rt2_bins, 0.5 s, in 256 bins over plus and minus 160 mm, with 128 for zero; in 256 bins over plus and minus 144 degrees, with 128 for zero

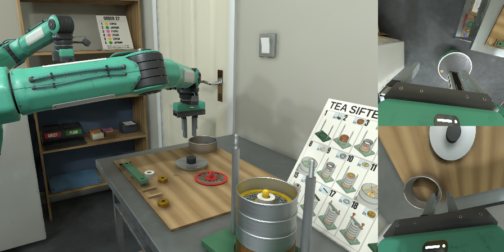R 742 -20 79, 0 1 -100, -99 13 0, 26. L 390 309 274, 0 0 -100, 0 -100 0, 110. Base. Camera 164 -1005 419, 49 83 -26, 86 -51 -2

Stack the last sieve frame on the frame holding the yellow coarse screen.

0 129 127 102 128 128 128 195 128 128 128 128 128 128 0 128 128 128
